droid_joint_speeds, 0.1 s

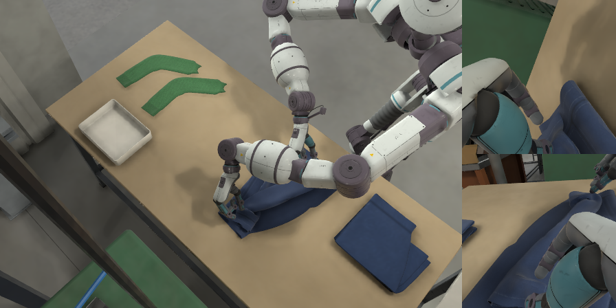R joints 90 45 -95 124 38 -33 84, 519 95 56, -28 58 -77, 90 44 0, 13, tips 21 35 154, 23 81 155, 8 54 93. L joints 105 17 -98 66 39 -101 64, 875 177 59, -28 58 -77, -90 -44 0, 12, tips 22 -35 153, 23 -81 155, 9 -54 93. Torso joints 453. Base. Camera 1100 779 1677, -16 -46 -88, -93 37 -2

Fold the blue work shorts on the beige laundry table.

[-0.05, -0.01, 0.00, -0.04, -0.04, 0.03, -0.01, 0.89, 0.000, 0.000, 0.000, 0.000, 0.000, 0.000, 0.000, 0.000, 0.000, -0.01, 0.00, -0.04, 0.01, 0.00, 0.06, 0.01, 0.90, 0.000, 0.000, 0.000, 0.000, 0.000, 0.000, 0.000, 0.000, 0.000, 0.002, 0.000, 0.000, 0.00]
